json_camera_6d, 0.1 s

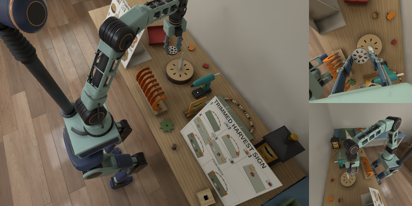R 97 -295 1124, 0 48 88, 92 -35 20, 57. Base. Camera 1061, 0 -49 -87
{"arm": {"position": [0.097, -0.295, 1.124], "rotation": [-0.403, -0.801, 0.443, 0.915, -0.352, 0.195], "gripper": 0.057}, "base": [0.000, 0.000, 0.000]}

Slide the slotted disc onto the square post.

{"arm": {"position": [0.139, -0.301, 1.114], "rotation": [-0.466, -0.773, 0.431, 0.885, -0.411, 0.219], "gripper": 0.048}, "base": [0.000, 0.000, 0.000]}
